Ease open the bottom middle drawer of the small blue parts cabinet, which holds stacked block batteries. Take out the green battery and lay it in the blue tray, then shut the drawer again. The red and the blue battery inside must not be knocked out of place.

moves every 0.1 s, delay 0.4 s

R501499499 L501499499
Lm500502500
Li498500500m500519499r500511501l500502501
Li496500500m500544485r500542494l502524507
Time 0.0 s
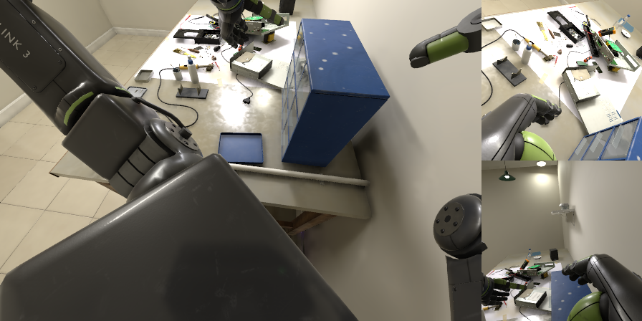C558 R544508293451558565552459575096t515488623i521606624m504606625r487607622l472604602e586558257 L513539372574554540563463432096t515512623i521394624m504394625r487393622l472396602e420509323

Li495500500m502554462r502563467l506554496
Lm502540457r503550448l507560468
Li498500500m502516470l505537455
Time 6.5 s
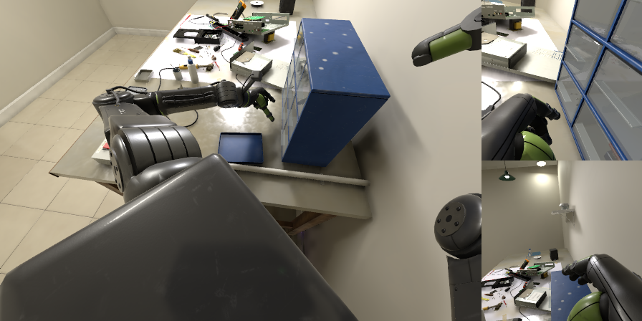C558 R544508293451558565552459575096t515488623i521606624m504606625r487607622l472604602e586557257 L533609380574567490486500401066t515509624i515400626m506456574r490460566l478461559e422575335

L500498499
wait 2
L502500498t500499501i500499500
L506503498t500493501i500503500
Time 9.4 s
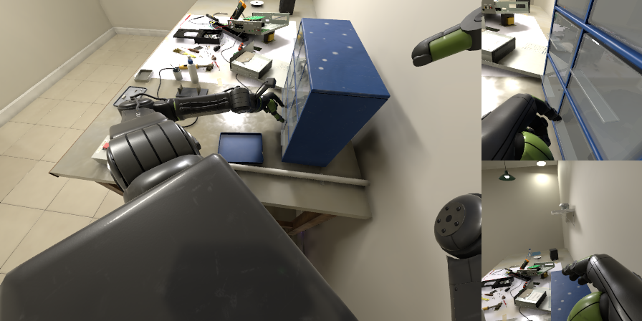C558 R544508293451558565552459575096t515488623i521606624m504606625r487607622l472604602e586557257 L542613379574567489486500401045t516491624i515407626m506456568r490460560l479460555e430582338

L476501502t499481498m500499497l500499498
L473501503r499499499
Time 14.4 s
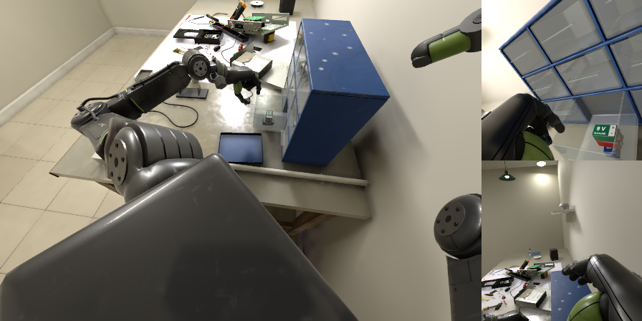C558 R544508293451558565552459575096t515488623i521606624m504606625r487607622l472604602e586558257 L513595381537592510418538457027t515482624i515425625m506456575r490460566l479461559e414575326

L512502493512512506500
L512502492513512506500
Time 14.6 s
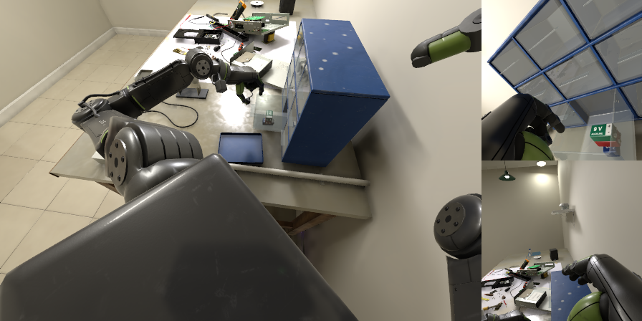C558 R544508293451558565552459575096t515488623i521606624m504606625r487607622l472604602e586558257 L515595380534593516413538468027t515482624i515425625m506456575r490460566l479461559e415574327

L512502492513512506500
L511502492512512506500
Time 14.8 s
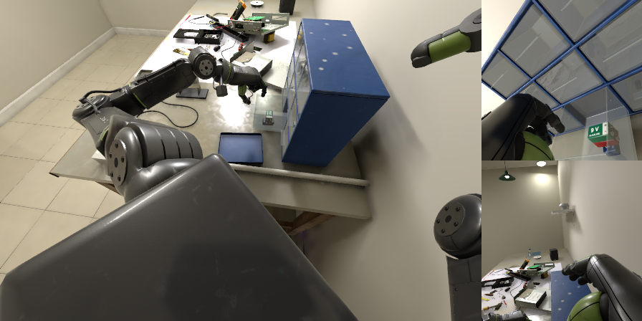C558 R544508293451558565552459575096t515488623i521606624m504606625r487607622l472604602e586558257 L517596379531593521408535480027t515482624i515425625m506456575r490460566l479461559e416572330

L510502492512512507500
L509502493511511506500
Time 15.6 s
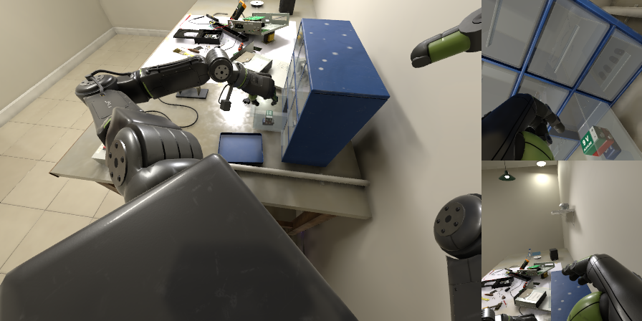C558 R544508293451558565552459575096t515488623i521606624m504606625r487607622l472604602e586558257 L526598375525587543404518521027t515482624i515425625m506456575r490460566l479461559e420564337

L503504500500500501500
L506511502501499502500
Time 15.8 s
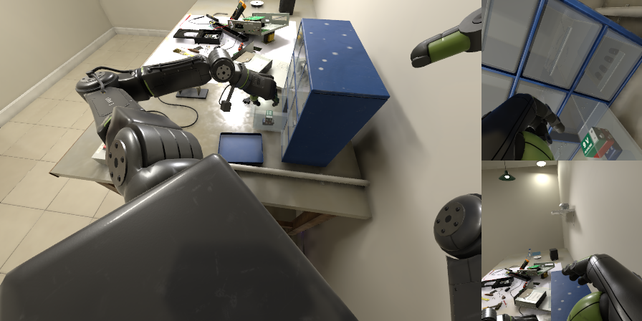C558 R544508293451558565552459575096t515488623i521606624m504606625r487607622l472604602e586558257 L526598374525586544404516524027t515482624i515425625m506456575r490460566l479461559e420564337

L508517503502498503500
L509520503502498503500
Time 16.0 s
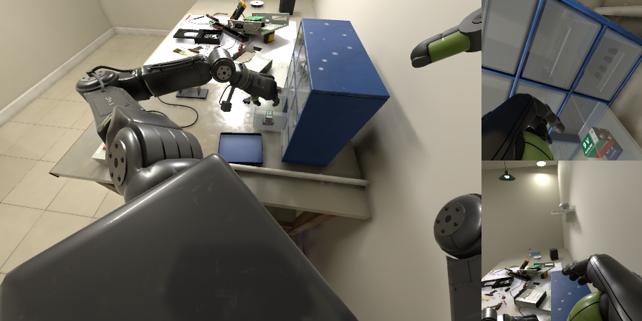C558 R544508293451558565552459575096t515488623i521606624m504606625r487607622l472604602e586558257 L526598374525586544404516524027t515482624i515425625m506456575r490460566l479461559e420564337

L508519502501498503500
L506517501501498502500
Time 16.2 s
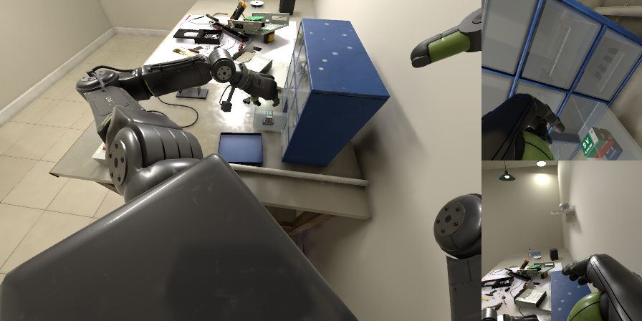C558 R544508293451558565552459575096t515488623i521606624m504606625r487607622l472604602e586558257 L527600375524586545404514523027t515482624i515425625m506456575r490460566l479461559e422562339

L503514500501499502500
L502510500501499502500
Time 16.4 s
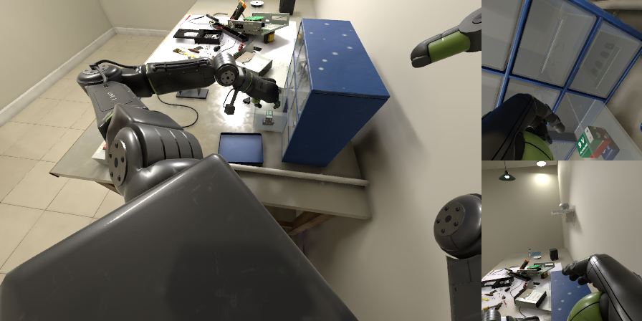C558 R544508293451558565552459575096t515488623i521606624m504606625r487607622l472604602e586558257 L529604376522586546403512522027t515482624i515425625m506456575r490460566l479461559e424558341

L501505500
L501501499
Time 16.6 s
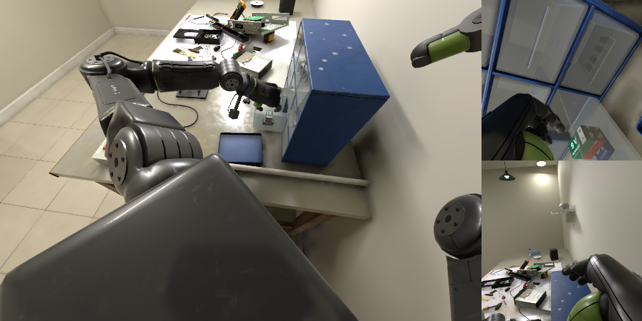C558 R544508293451558565552459575096t515488623i521606624m504606625r487607622l472604602e586558257 L530608376519586547403510521027t515482624i515425625m506456575r490460566l479461559e426555344

hold
hold
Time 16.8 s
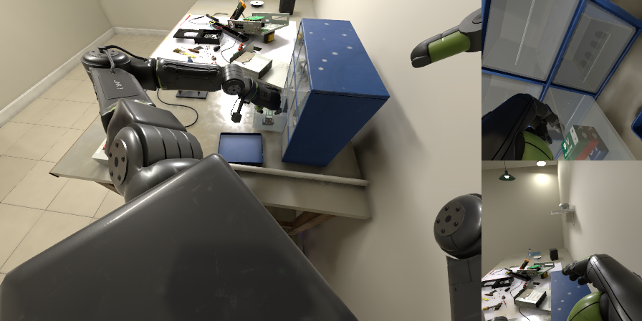C558 R544508293451558565552459575096t515488623i521606624m504606625r487607622l472604602e586558257 L531611377517586548402508520027t515482624i515425625m506456575r490460566l479461559e428553345

Lt500495500i500505500
hold
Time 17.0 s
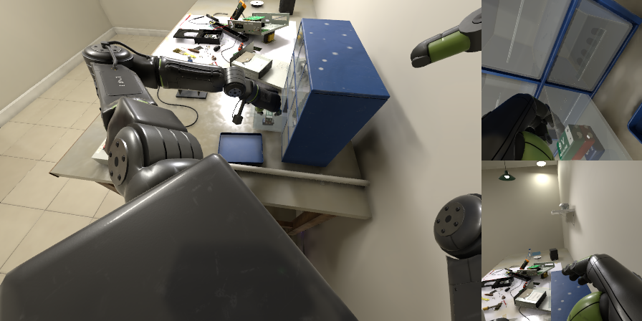C558 R544508293451558565552459575096t515488623i521606624m504606625r487607622l472604602e586558257 L531612377517586548402508520027t515482624i515425625m506456575r490460566l479461559e428553345

Lt500495500i500505500
Lt500496500i500505500
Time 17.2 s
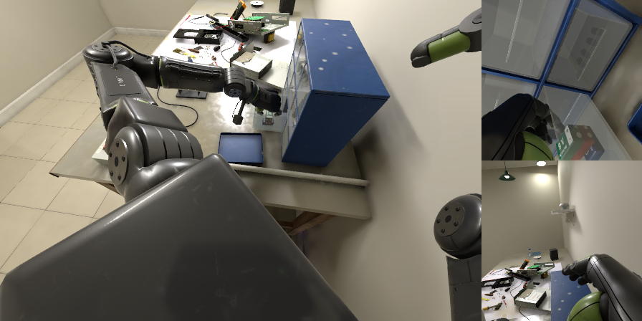C558 R544508293451558565552459575096t515488623i521606624m504606625r487607622l472604602e586558257 L531612377517586548402508520027t515482624i515425625m506456575r490460566l479461559e428553345

Lt500496500i500505500
Li500505500
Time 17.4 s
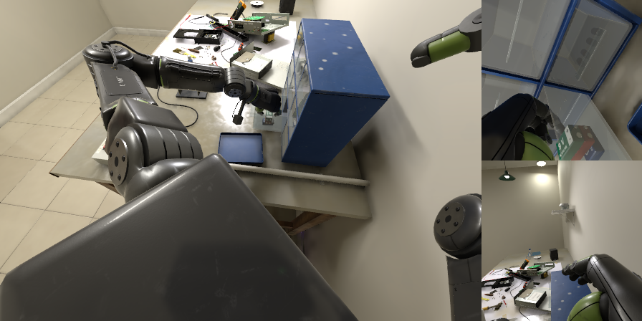C558 R544508293451558565552459575096t515488623i521606624m504606625r487607622l472604602e586558257 L531612377517586548402508520022t515479624i515428625m506456574r490460566l479461559e428553345

Lt500496500i500505500
Lt500496500i500505500
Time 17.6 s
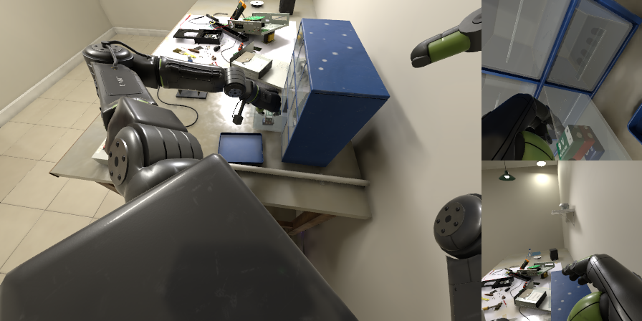C558 R544508293451558565552459575096t515488623i521606624m504606625r487607622l472604602e586558257 L531612377517586548402508520018t515476624i515430625m506456574r490460566l479461559e428553345

Lt500501500i500502500
Lt501495499i501506498m500500499r500499499
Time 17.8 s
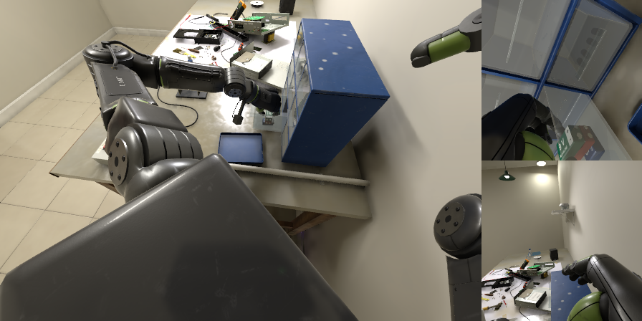C558 R544508293451558565552459575096t515488623i521606624m504606625r487607622l472604602e586558257 L531612377517586548402508520015t515474624i515433626m506456574r490460566l479461559e428553345

Lt501489497i502512496m500500497r500500497l500500497
Lt501485496i502514496
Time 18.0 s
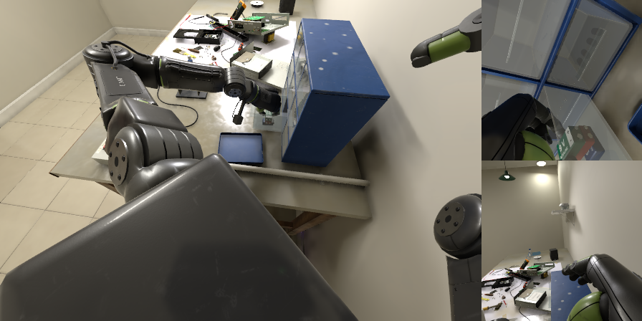C558 R544508293451558565552459575096t515488623i521606624m504606625r487607622l472604602e586558257 L531612377517586548402508520013t515473624i515435626m506456574r490460566l479461559e428553345

Li501512496m500500497r500500497l501500497
Lt501485496i501513496m500500497r500500497l501499498
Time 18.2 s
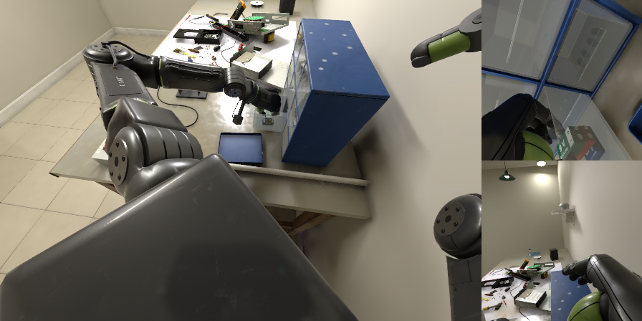C558 R544508293451558565552459575096t515488623i521606624m504606625r487607622l472604602e586558257 L531612377517586548402508520013t515474624i516436626m506456574r490460566l479461559e428553345

Lm500500497r500500497l501499498
Li502513496m500500497r500500497l500500498
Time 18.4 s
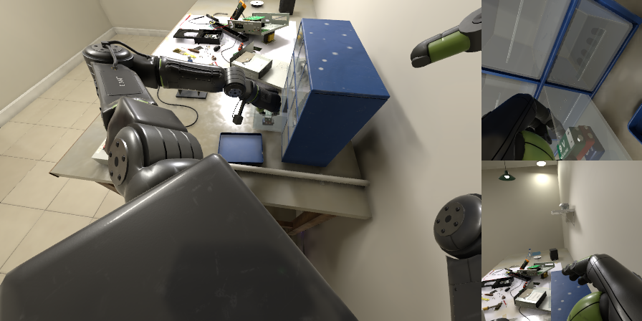C558 R544508293451558565552459575096t515488623i521606624m504606625r487607622l472604602e586558257 L531612377517586548402508520012t515473624i516437625m506456572r490460563l479461557e428553345

Lm500500497r500500497l500500498
L500497499
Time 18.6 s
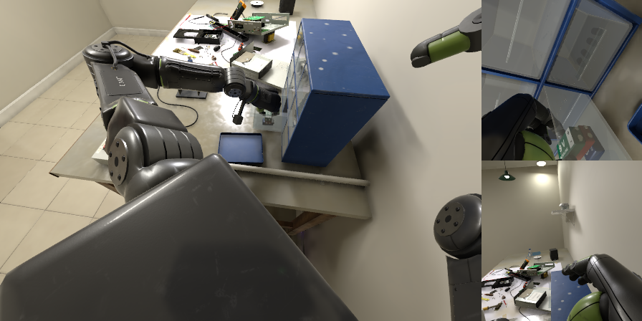C558 R544508293451558565552459575096t515488623i521606624m504606625r487607622l472604602e586558257 L531612377517586548402508520011t515473624i515437625m506456569r490460561l479460555e428553345

L499492499500501499500m500500497r500499498l500499498
L497484499499501498500
L494473499499502497500m500500497
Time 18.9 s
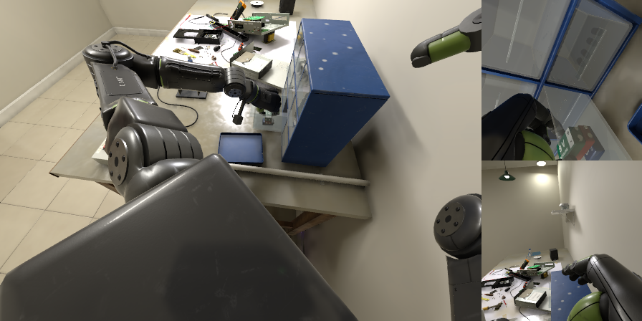C558 R544508293451558565552459575096t515488623i521606624m504606625r487607622l472604602e586558257 L531612377517586548402508520011t515473624i515437625m506456568r491460560l479460554e428553345

L490464496500503496500m500499498r499499499l500499499
L481464486500504496500
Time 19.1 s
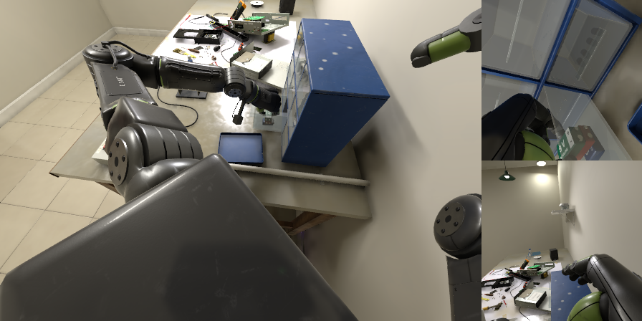C558 R544508293451558565552459575096t515488623i521606624m504606625r487607622l472604602e586558257 L531611377517586548402508520011t515473624i515437625m506456567r491460558l479460553e428554345

L472470476500505498500
L466483466500506500500r500498499
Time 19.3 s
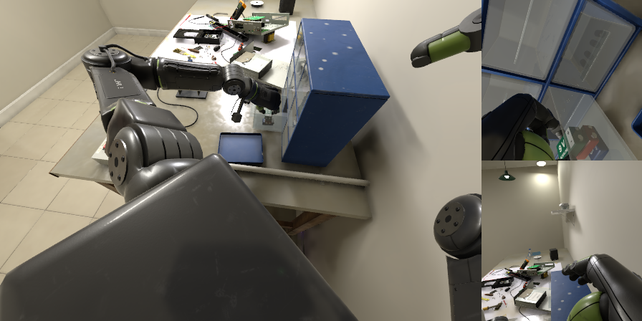C558 R544508293451558565552459575096t515488623i521606624m504606625r487607622l472604602e586558257 L530608377519586547403510521012t515473624i515437625m506456565r491459557l479459552e425557342

L464494460500507502500e479532459
L464505459500507503500e479527455
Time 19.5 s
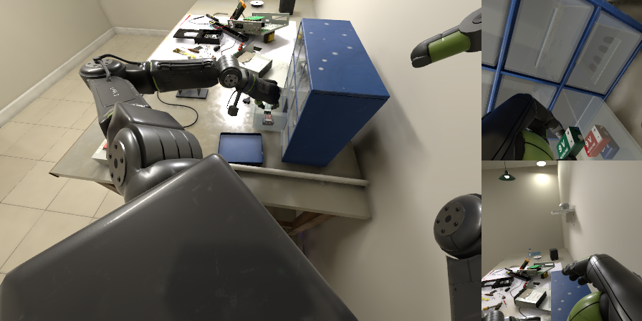C558 R544508293451558565552459575096t515488623i521606624m504606625r487607622l472604602e586558257 L527600376523585547404513523012t515473624i515437625m506455563r490459557l478459551e421565337

L466515461501507503500
L473529468501508504500
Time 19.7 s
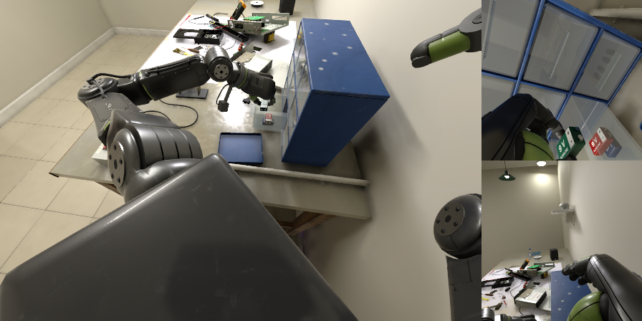C558 R544508293451558565552459575096t515488623i521606624m504606625r487607622l472604602e586558257 L519594368527585545405515528012t515473624i515437625m506455563r490458556l478458551e416573330

L480540477500507504500e495526456
L487542484499506502500e500524463
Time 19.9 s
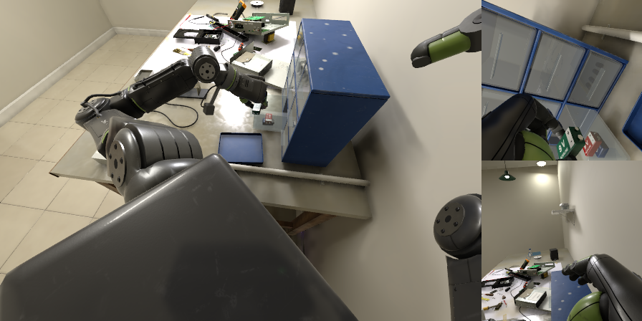C558 R544508293451558565552459575096t515488623i521606624m504606625r487607622l472604602e586558257 L513594361527585544406513532012t515473624i515437625m506455563r490457556l478458551e412579320

L492537489500504501500e500515472
L496527493e499506483
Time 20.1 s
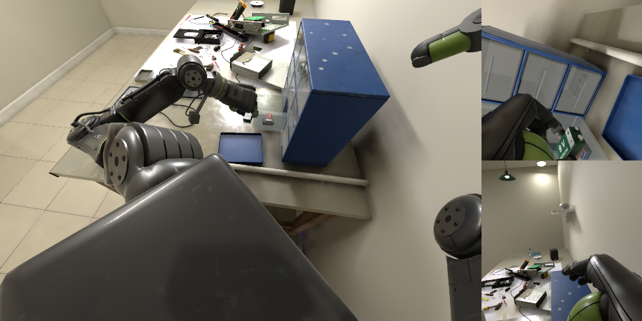C558 R544508293451558565552459575096t515488623i521606624m504606625r487607622l472604602e586558257 L505600352528585544408510539012t515473624i515437625m506455563r490457556l478458551e409584310

L498517496e500503490
L499508498
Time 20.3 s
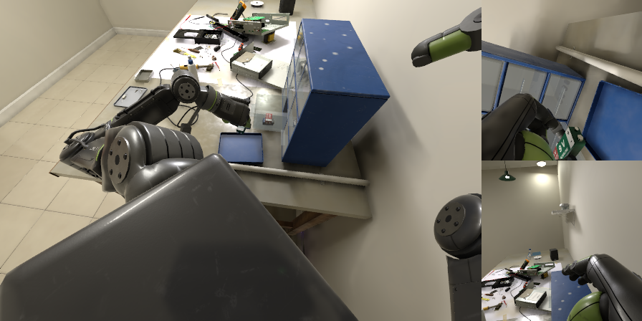C558 R544508293451558565552459575096t515488623i521606624m504606625r487607622l472604602e586558257 L502610349529586542410509543012t515473624i515437625m506455563r490457556l478458551e409590301

R501500499
L501499499
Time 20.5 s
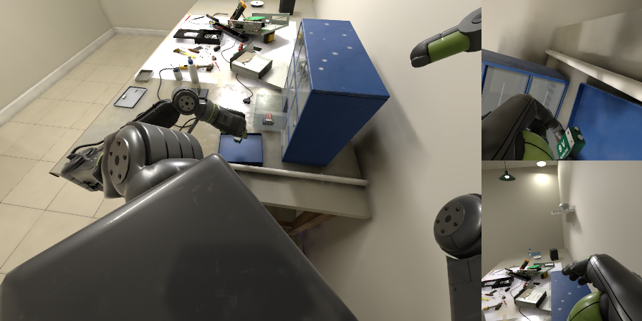C558 R544508293451558565552459575096t515488623i521606624m504606625r487607622l472604602e586557257 L500615348529586542411508544012t515473624i515437625m506455563r490457556l478458551e408591297

hold
hold
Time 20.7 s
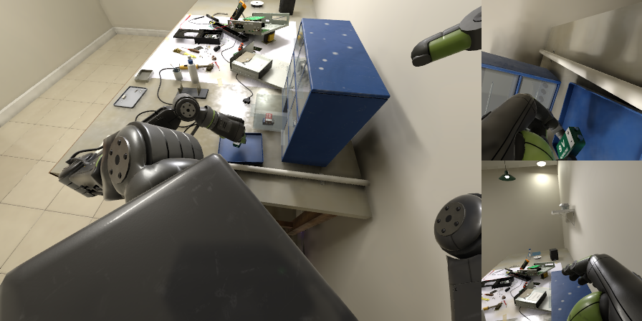C558 R544508293451558565552459575096t515488623i521606624m504606625r487607622l472604602e586557257 L500619347529586542411508544012t515473624i515437625m506455563r490457556l478458551e408592295

hold
L501499500
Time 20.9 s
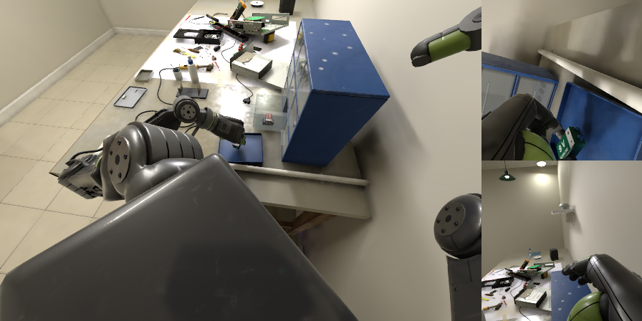C558 R544508293451558565552459575096t515488623i521606624m504606625r487607622l472604602e586558257 L500619347528586542410508544012t515473624i515437625m506455563r490457556l478458551e408592295

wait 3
L501500500
L501503500
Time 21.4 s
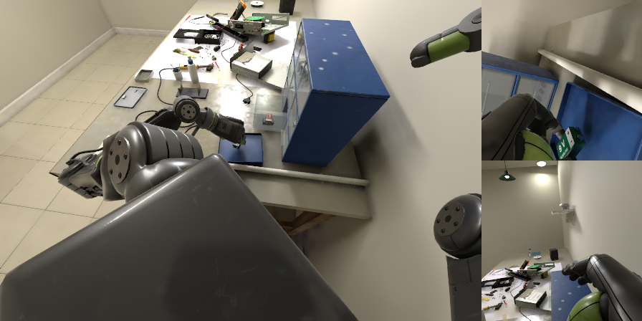C558 R544508293451558565552459575096t515488623i521606624m504606625r487607622l472604602e586558257 L500619347528586542410508544012t515473624i515437625m506455563r490457556l478458551e408592296

L501504499
L501505499
L501505499
L501505500
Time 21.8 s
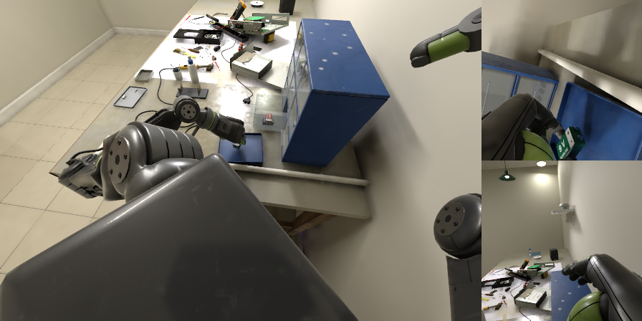C558 R544508293451558565552459575096t515488623i521606624m504606625r487607622l472604602e586558257 L500619347528586542410508544012t515473624i515437625m506455563r490457556l478458551e409592296

L501504500
L501504499
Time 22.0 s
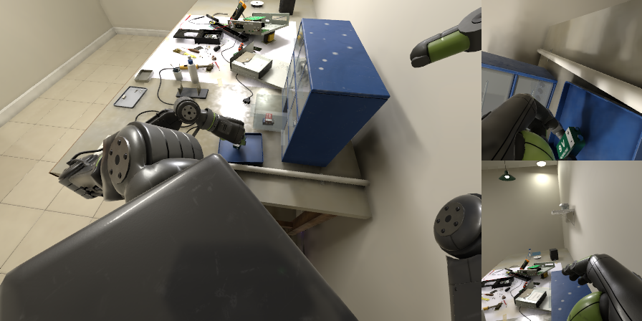C558 R544508293451558565552459575096t515488623i521606624m504606625r487607622l472604602e586558257 L500620347528586542410508544012t515473624i515437625m506455563r490457556l478458551e409592295

L501505499
L500505499
